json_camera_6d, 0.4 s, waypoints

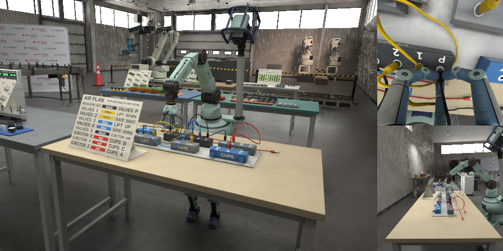R -109 19 1620, -3 97 26, -70 -21 68, 9, tips 0 -11 132, 12 6 132, -12 7 133. Base. Camera 510, 3 -97 -25
{"arm": {"position": [-0.109, 0.019, 1.620], "rotation": [-0.710, 0.159, -0.686, -0.703, -0.206, 0.681], "gripper": 0.009, "thumb": [0.000, -0.011, 0.132], "index": [0.012, 0.006, 0.132], "middle": [-0.012, 0.007, 0.133]}, "base": [0.000, 0.000, 0.000]}

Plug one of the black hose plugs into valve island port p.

{"arm": {"position": [-0.109, 0.020, 1.620], "rotation": [-0.710, 0.160, -0.685, -0.703, -0.207, 0.680], "gripper": 0.000, "thumb": [0.000, -0.001, 0.125], "index": [-0.004, -0.002, 0.121], "middle": [0.004, -0.002, 0.121]}, "base": [0.000, 0.000, 0.000]}
